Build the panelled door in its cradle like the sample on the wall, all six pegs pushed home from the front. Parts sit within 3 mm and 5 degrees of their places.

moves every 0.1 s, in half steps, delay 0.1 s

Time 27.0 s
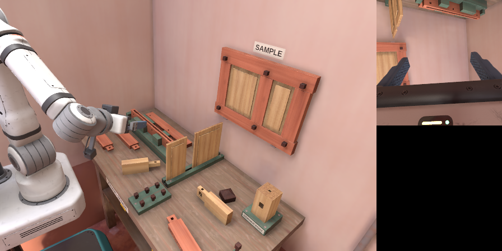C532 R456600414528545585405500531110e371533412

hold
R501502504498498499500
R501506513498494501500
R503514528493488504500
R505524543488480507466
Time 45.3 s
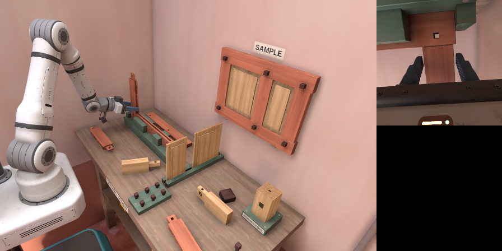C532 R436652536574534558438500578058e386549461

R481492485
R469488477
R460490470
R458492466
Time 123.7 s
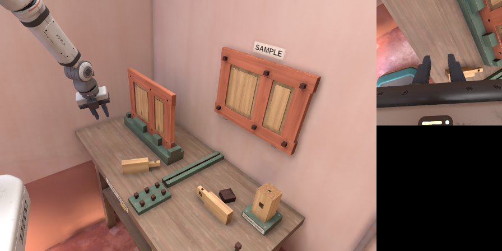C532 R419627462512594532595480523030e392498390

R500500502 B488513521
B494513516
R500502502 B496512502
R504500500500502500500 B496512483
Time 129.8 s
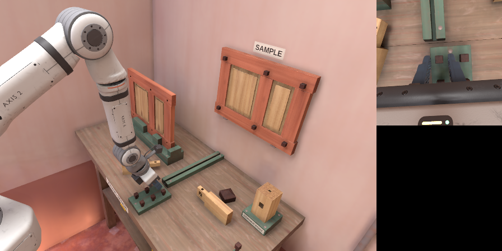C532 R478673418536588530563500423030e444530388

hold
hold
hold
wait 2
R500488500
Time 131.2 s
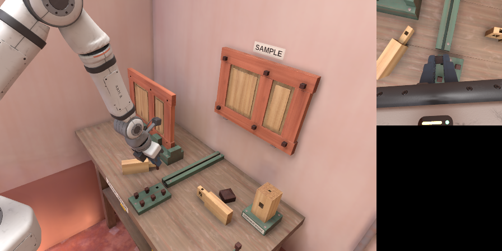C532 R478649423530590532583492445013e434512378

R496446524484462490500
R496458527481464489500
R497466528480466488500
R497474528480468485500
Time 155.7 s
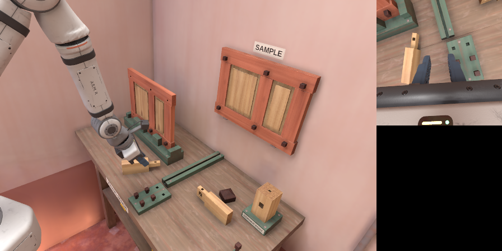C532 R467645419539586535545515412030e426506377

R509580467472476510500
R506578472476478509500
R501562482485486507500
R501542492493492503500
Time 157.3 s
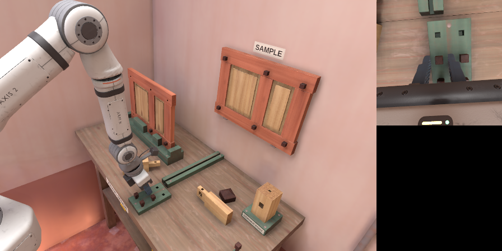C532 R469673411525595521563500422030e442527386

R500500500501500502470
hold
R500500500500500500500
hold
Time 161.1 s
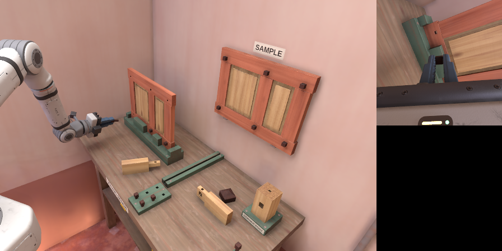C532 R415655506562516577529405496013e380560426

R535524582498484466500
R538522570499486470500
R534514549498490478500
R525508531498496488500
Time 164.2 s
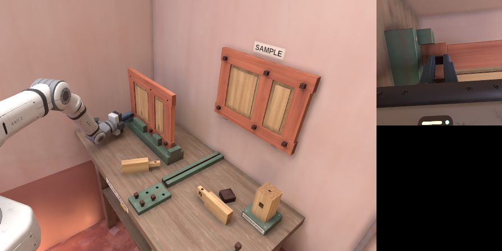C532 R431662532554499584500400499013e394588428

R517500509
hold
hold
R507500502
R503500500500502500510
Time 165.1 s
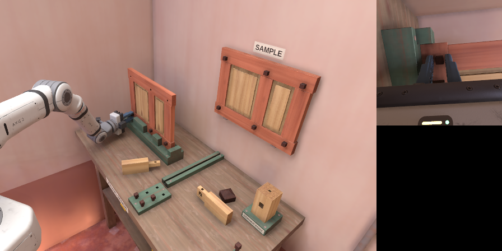C532 R432662533554499584500400499021e394589428

R491498492
R482498484500500503500
R479494471502504509500
R486490460502508516500
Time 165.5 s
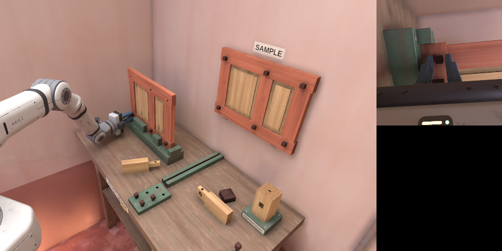C532 R431662532554500584501400499021e393587428

R497484448503514523500
R508482440504518530500
R516478431505520535500
R520476425506522536500
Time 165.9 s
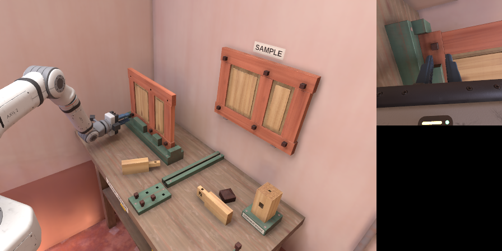C532 R430659522560507579516401497021e390575428

R520474420507524535500
R517474415506524533509
R517472409506524533500
R519470405508526532500
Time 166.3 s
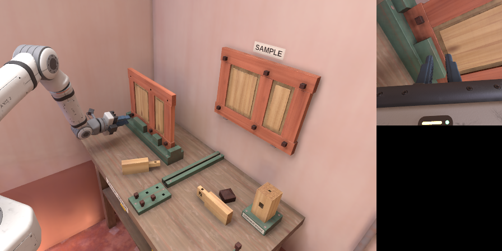C532 R433654506569519570538408488021e390559425

R524470402508526532500
R524472399506526533500
R528474401506522536500
R531478404504520537500
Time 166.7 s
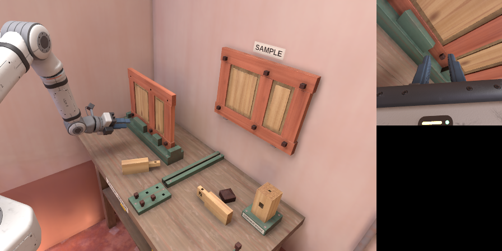C532 R437648486574533559555420476030e391542420

R535482406503518539500
R536486407503518539500
R538488410503518539500
R538492413502518537500
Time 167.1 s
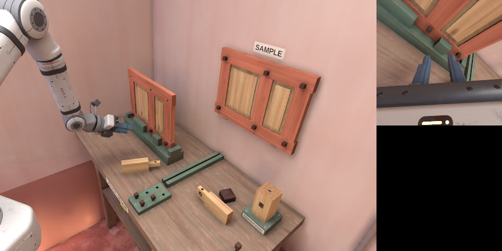C532 R444645467570550551570438466030e398526410

R541498416502518537500
R540506419502520537500
R544516424502520537500
R547524427503520536500
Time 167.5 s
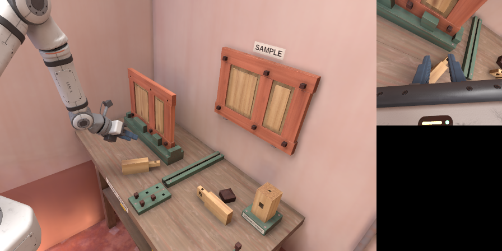C532 R452644449560567544579458455030e408516399

R550532424503520536500
R550534422502522534500
R549538417499524534500
R549540414498524532500
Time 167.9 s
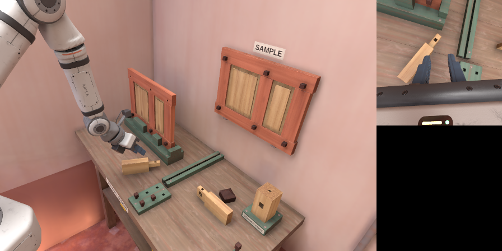C532 R461650434547580537579480443030e421514391

R549542407496526534500
R545544403494526531500
R538542406493524526500
R531540417492522522500
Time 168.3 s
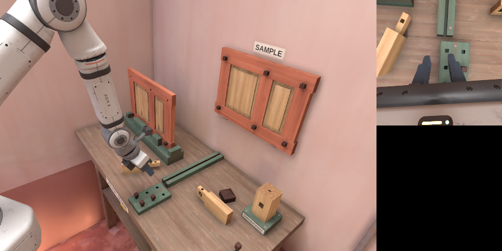C532 R471659416533590528571495430030e435516382

R521532443494516515500
R511524466496508508500
R504514486
R501506494
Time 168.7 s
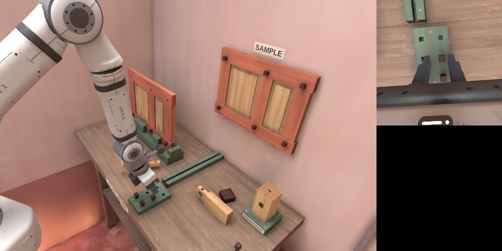C532 R476665403525594521563500422030e444520377

R500500500500502500500
hold
hold
R500506500500498500500
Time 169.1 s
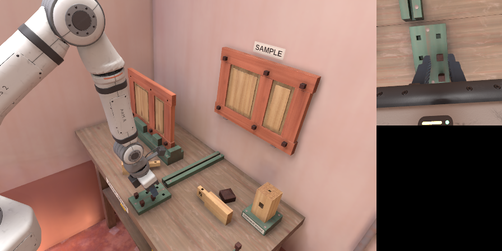C532 R476666402525595520562500421030e444520377

R502514499
R502526499
R500532500
R500528500
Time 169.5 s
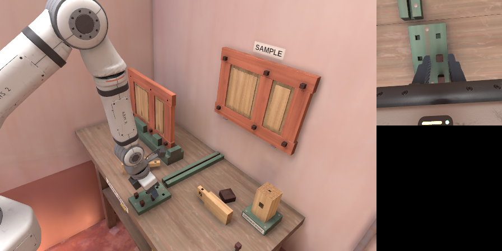C532 R476669402525595521563500422030e446523378

R500520500500498500500
hold
hold
hold
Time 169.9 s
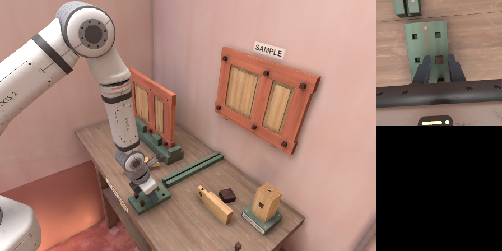C532 R476673402525595521563500423030e448527379

R499500498500500500470
hold
hold
R500500500
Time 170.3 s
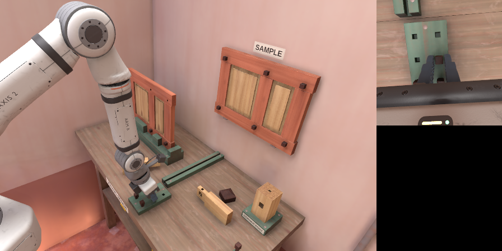C532 R476673402525595521563500423014e448527379

hold
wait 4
R500490500
R498474501
R498448507506500495500
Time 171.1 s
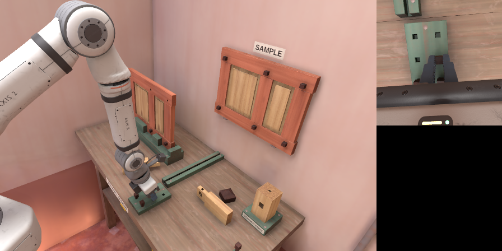C532 R476672402525595521563500423013e448526379

R497426515511500488500
R493410526518500481500
R488404533523500474500
R483406537525500470500
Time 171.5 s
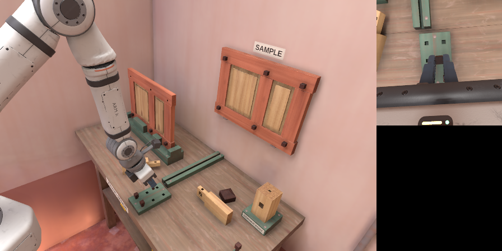C532 R475657406534590529563501423013e440516376

R482412538525500470500
R480422539525500470500
R478430543525500470500
R478438546525500470500
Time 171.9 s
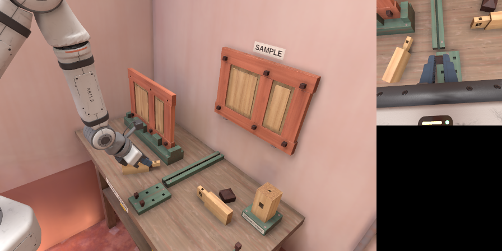C532 R471640414551574543563501423013e429506374

R478444549526500469500
R479450550526500469500
R477452552525500470500
R479456550523500468500
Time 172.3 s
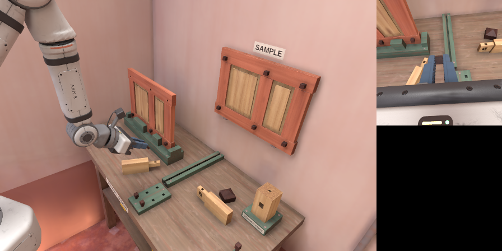C532 R467628424565553555564501423013e421505379

R480460552523500468500
R484464554525500470500
R488464553525500470500
R491466553526500469500
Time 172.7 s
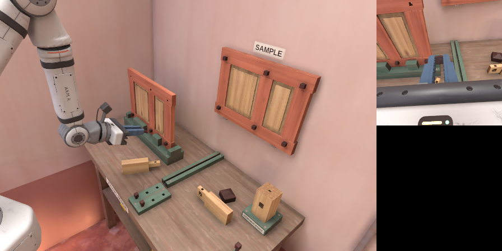C532 R463620434574528561564501423013e416510389

R495470555525500467500
R503472559525500467500
R514474563525500470500
R525476567525500470500
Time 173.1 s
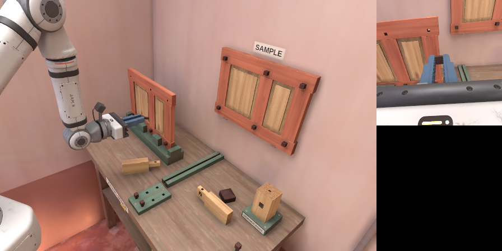C532 R463614446577500564564500423013e414520400

R534478568525500470500
R541482564522502473500
R542484556518502478500
R535488541513500484500
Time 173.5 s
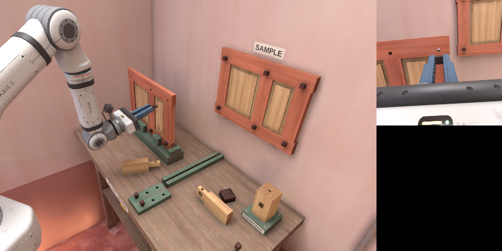C532 R470610460575475561563500422013e418532407

R526494526507500492500
R513498510
hold
R499500498500500500500
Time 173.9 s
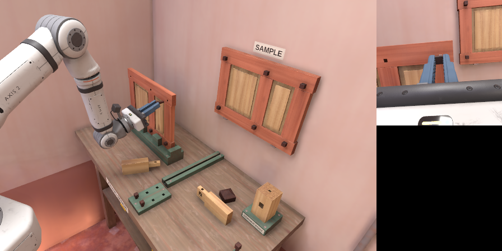C532 R474609464574468559563500422013e421538409

R500500500
R501500502
R509500505
R517500512498498501500
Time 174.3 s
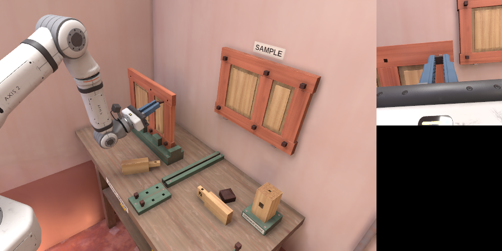C532 R474609464574468559563500422013e421538409

R518500513
R514500512
R512500508498500504500
R513498510497500505500
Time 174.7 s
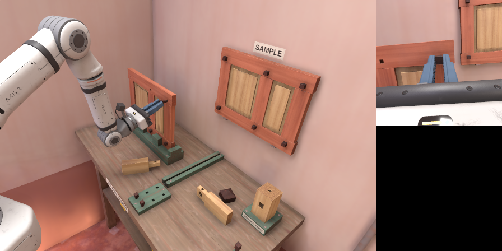C532 R478609467574469560563500422013e423538409

R510496510
R506498508
R505498503
R508500501
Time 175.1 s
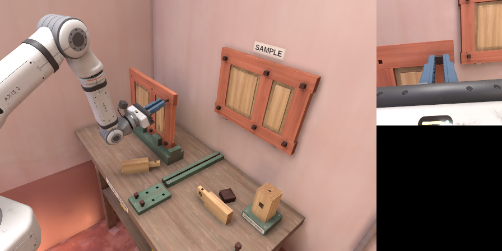C532 R479609468575471560563500422013e423537408

R511500504
R511500507
R508500507
hold
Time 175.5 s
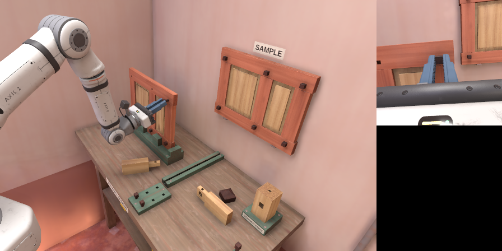C532 R481608469574471561563500423013e424537408

hold
R511500507
R516500510
R518500513
R518500513
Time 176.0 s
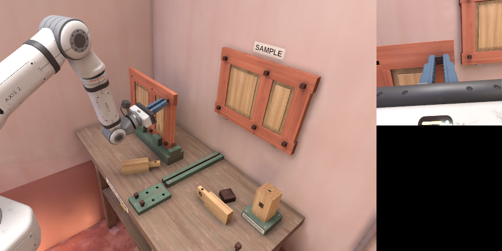C532 R482608470574471561563500423013e424538408

R517500512
R516500510
R513500507
hold
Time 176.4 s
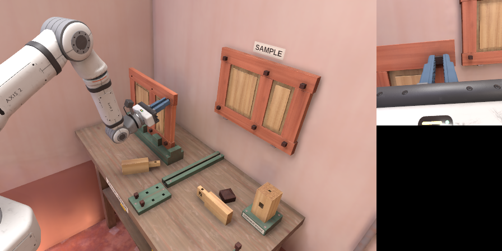C532 R484609471574471560563500423013e425539408

hold
R502500499
R491500492500502503510
R491500492500500503508
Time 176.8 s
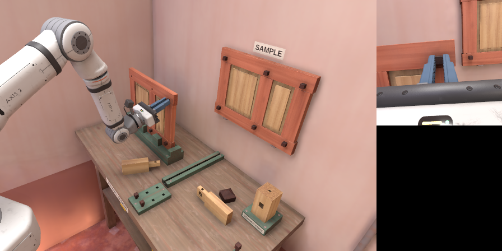C532 R484609471574471561563500423013e425539408

hold
R499500498500500500500
R499500498
R488500492
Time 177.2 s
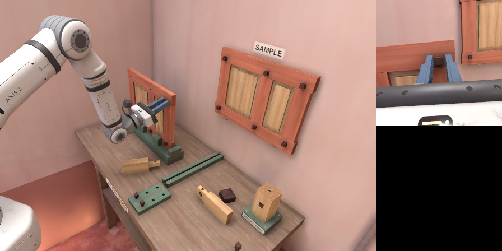C532 R483609470574472560563501423021e425538408

R477500480498500501500
R458504464493500508500
R445508447487498516500
R439514431480498523500
